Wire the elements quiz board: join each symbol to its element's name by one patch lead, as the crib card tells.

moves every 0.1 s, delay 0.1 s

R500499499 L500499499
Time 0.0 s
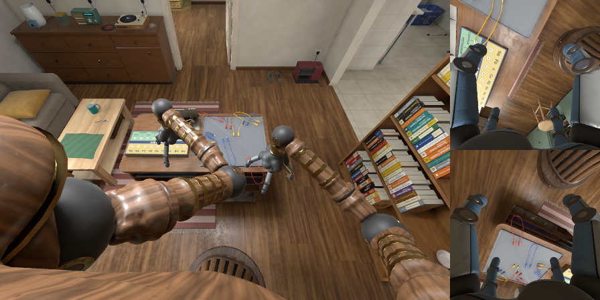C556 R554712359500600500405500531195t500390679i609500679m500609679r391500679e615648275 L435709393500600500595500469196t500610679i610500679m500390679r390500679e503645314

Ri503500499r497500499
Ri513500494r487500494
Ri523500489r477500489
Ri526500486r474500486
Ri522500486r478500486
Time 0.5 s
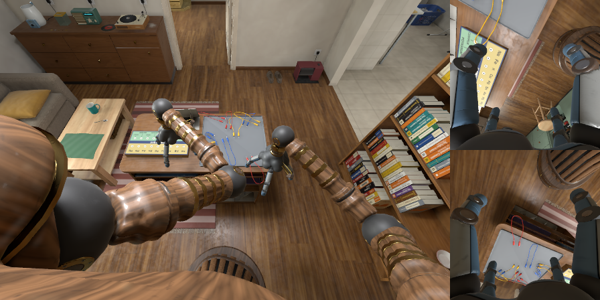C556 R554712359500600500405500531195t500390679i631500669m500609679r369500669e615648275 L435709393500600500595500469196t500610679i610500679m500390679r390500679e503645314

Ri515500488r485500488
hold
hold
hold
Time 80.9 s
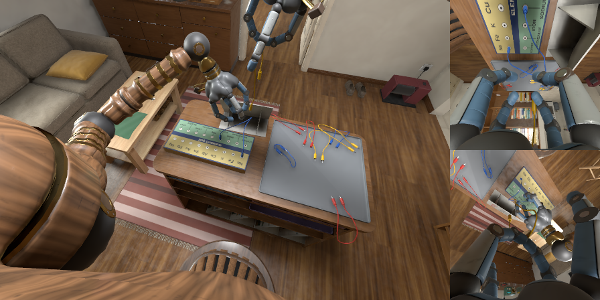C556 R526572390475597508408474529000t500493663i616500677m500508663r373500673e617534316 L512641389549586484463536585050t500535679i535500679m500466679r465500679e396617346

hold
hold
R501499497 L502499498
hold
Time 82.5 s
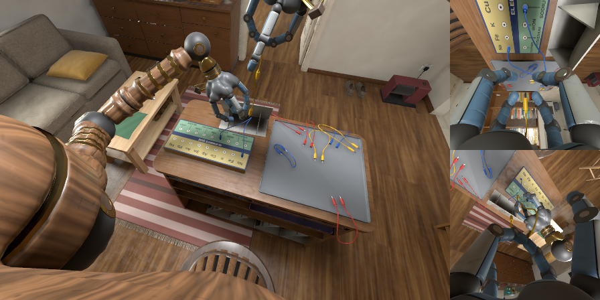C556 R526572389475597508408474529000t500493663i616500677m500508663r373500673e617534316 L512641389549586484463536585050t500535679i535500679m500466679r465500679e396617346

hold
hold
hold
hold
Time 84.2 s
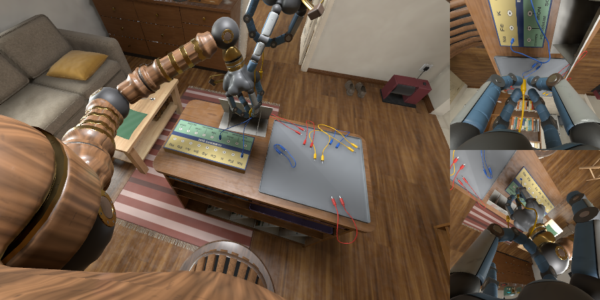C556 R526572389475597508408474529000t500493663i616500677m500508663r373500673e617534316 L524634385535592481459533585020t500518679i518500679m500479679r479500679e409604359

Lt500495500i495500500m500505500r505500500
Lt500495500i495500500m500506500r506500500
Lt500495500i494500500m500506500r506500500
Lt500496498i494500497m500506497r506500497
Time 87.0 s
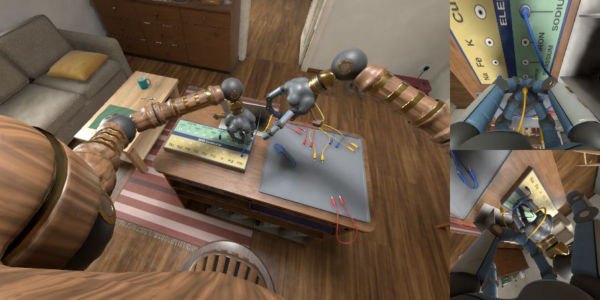C556 R545635380445582517422443525000t500493663i616500677m500508663r373500673e649591287 L523682385524597492456518588005t500511678i511500678m501486678r486501678e411623350

hold
hold
hold
hold
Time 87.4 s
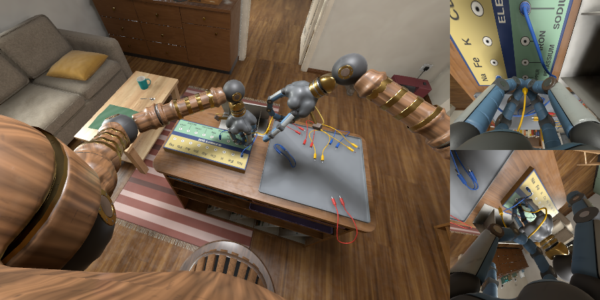C556 R545636380445582517422442525000t500493663i616500677m500508663r373500673e649592287 L524683384523597492456518588005t500511678i511500678m501486678r486501678e411623350

hold
R500499499
hold
hold
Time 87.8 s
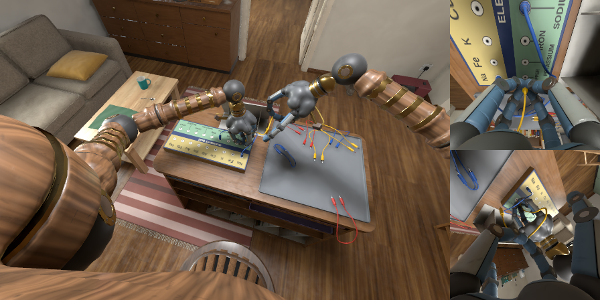C556 R545636380445582517422442525000t500493663i616500677m500508663r373500673e649592287 L524683384523597492456518588005t500511678i511500678m501486678r486501678e411623350

hold
L500500500501500503500
L500500500501500505500
L500500499500500504500
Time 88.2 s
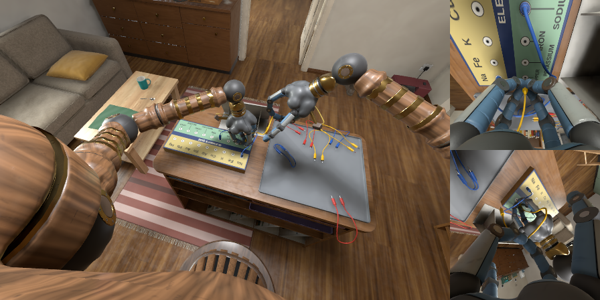C556 R545636380445582517422442525000t500493663i616500677m500508663r373500673e649592287 L524684385521598493456516588005t500511678i511500678m501486678r486501678e413622351

L499501500
R499499499 L500502499
L500503499
L499503499
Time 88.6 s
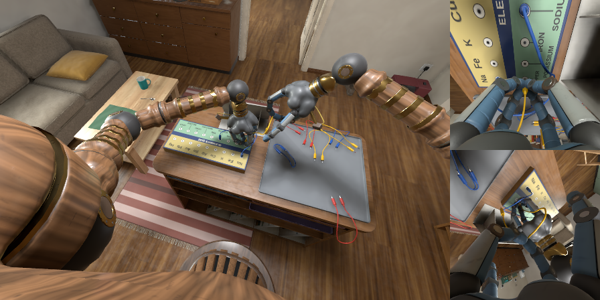C556 R545636380445582517422442525000t500493663i616500677m500508663r373500673e649592287 L524685385518598493455515588005t500511678i511500678m501486678r486501678e414622352

L499503499
hold
L500502499
hold
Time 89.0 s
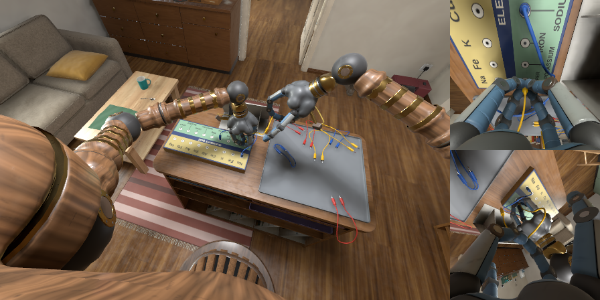C556 R545636380445582517422442525000t500493663i616500677m500508663r373500673e649592287 L524685385518598493455515588005t500511678i511500678m501486678r486500678e414622352

hold
L499504499t500479485i468500476m499532477r532500477
L499507499t500476483i464500472m499536473r536500473
L500509499t500475482i464500471m499536472r536499472
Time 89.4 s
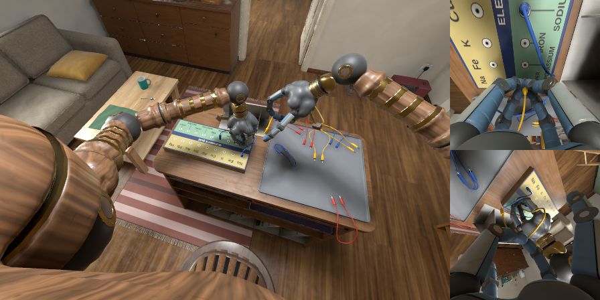C556 R545636380445582517422442525000t500493663i616500677m500508663r373500673e649592287 L524686385518598493455515588005t500511678i510500678m501486678r486500678e414623351

L500510499
L500509499
hold
L500502499
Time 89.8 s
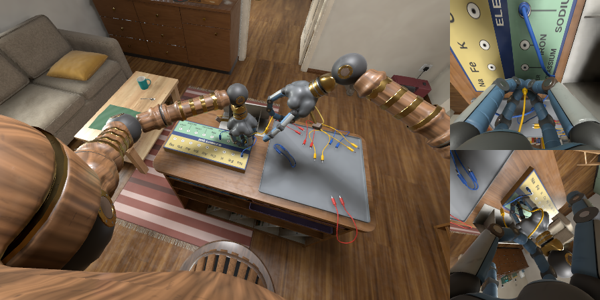C556 R545636380445582517422442525000t500493663i616500677m500508663r373500673e649592288 L524688385518598493456515588005t500510677i510500678m501486678r486500678e414624351

L500500499
L500500499
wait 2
Lt500480485i468500475m499532476r532500476
Lt500497494i489500489m499512489r512500490
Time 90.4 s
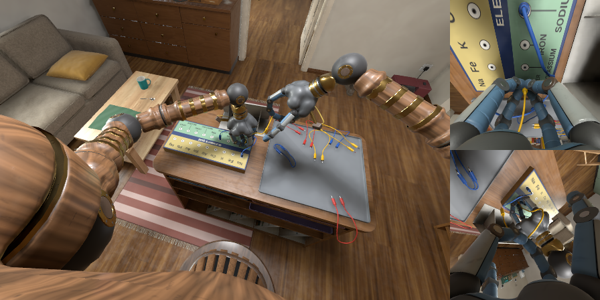C556 R545636380445582517422442525000t500493663i616500677m500508663r373500673e649592287 L524688385518598493455515588005t500510677i510500678m501486678r486500678e414623351

Lt500516501i515500499m499488499r488500499
Lt500522502i524500501m499479501r480499501
Lt500524503i526499503m499476503r477499503
Lt500515502i516500503m500485503r485499503
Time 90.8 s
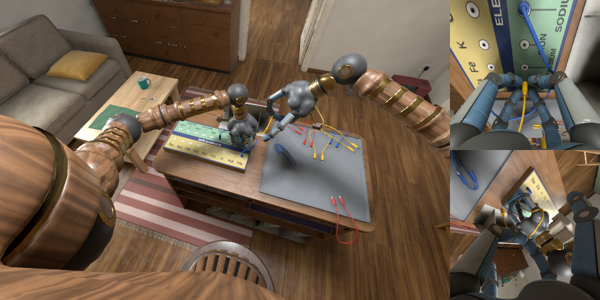C556 R545636380445582517422442525000t500493663i616500677m500508663r373500673e649592287 L524688385518598493455515588039t500529677i530500678m500470677r470500677e414623351

Lt500510501i506500501r495500501
Lt500507502i501500501
L500497499t500501501i498500499m500502499r503500499
L500490499t500494499i491500497m500509497r509500497
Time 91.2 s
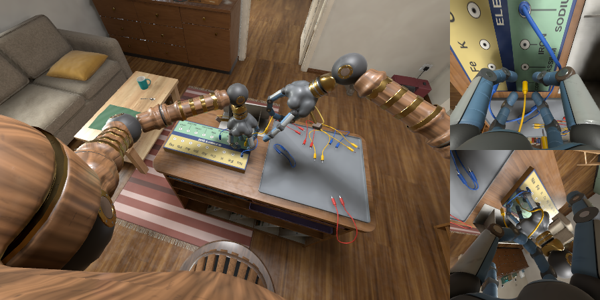C556 R545636380445582517422442525000t500493663i616500677m500508663r373500673e649592287 L524687385518598493455515588053t500536678i535500679m500464679r465500678e414623351

L499479500t500487495i483500493m500517493r516500493
L497467501t500486494i482500492m500518492r517500492
R496499499 L492463503499500497500t500493497i491500496m500509496r509500496
R491499501 L484464507498500493500t500510505i514500506m500487506r487500506e480491497
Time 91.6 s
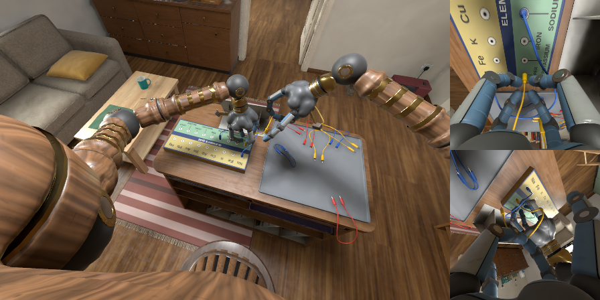C556 R545636380445582517422442525000t500493663i616500677m500508663r373500673e649592287 L522675386520598493456516588021t500522673i517500671m500482671r482500671e411619353

R481498503 L475470513497499489500e471498489
R471498505 L468479518495500486500e468507481
R464498506500501499500 L464490520495500484500e470515475
R462497507 L463496521495500484500e474517473
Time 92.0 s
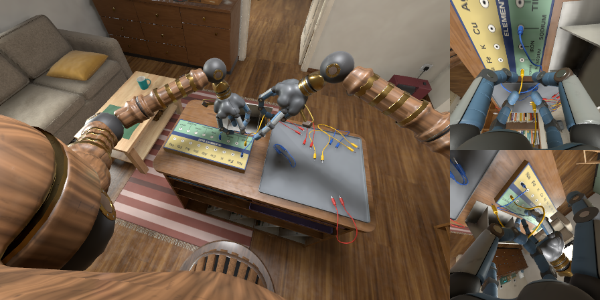C556 R533635382445582517422443525000t500493663i616500677m500508663r373500673e643590295 L510665393539591487460529587048t500534679i534500679m500466679r466500678e398621344

R463497507 L468500517495500485500e482517476
R465497506 L478501512496500485500e489518479
R467497505 L488501506497500487500
R471497504e480496519 L496500502498500492500
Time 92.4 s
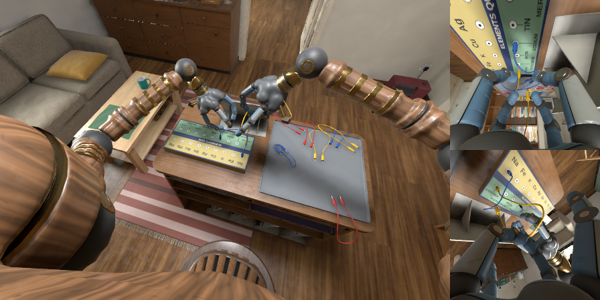C556 R517634386446582517422443525000t500493663i616500677m500508663r373500673e634588305 L501665399558579482468543585049t500534679i534500679m500466679r466500678e392629334

R478498503 L500500499499499496500
R486498502
R492499500 L501499499500500499500
L501499499
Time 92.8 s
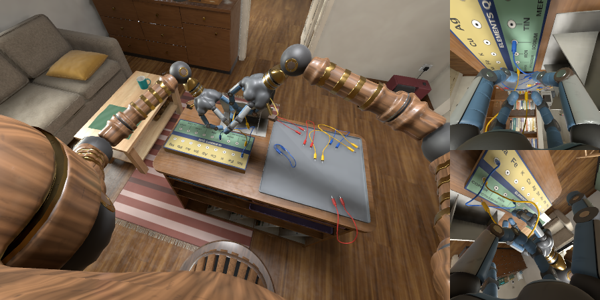C556 R510634387446582517422443525000t500493663i616500677m500508663r373500673e629587310 L500665399562576481470545584049t500534679i534500679m500466679r466500678e392631332

hold
hold
hold
hold
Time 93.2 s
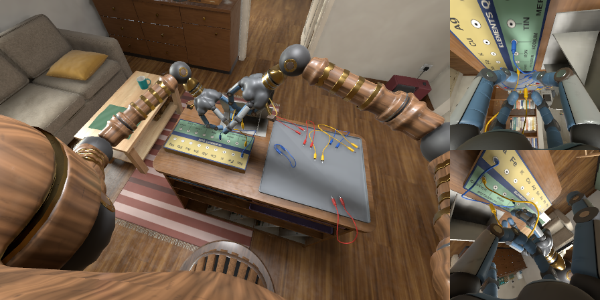C556 R510634387446582518422443525000t500493663i616500677m500508663r373500673e629587310 L500665399562576481470545584049t500534679i534500679m500466679r466500678e392631332

hold
hold
hold
hold
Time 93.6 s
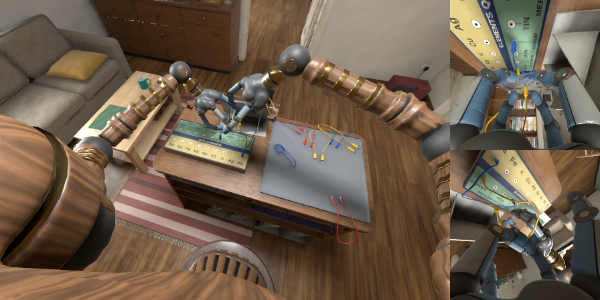C556 R510634387446582518422443525000t500493663i616500677m500508663r373500673e629587310 L500665399562576481470545584049t500534679i534500679m500466679r466500678e392631332

hold
hold
hold
hold
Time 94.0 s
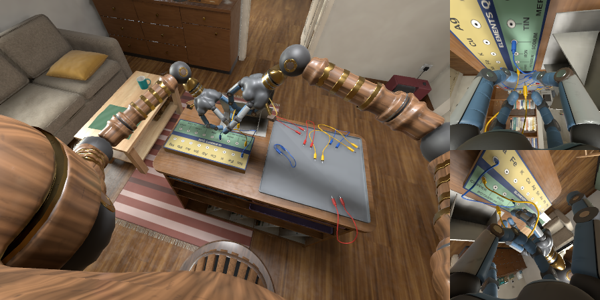C556 R510634387446582518422443525000t500493663i616500677m500508663r373500673e629587310 L500665399562576481470545584049t500534679i534500679m500466679r466500678e392631332

hold
hold
hold
hold
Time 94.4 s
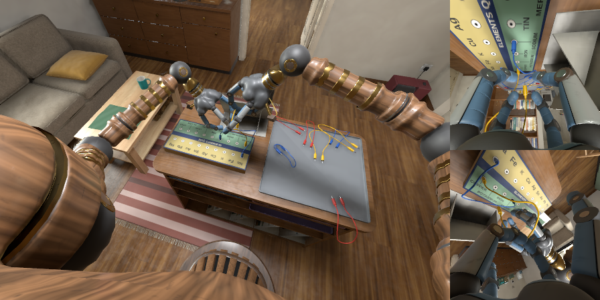C556 R510634387446582518422443525000t500493663i616500677m500508663r373500673e629587310 L500665399562576481470545584049t500534679i534500679m500466679r466500678e392631332

hold
hold
hold
L509499496498500500500t500497500i498500500m500502500r502500500
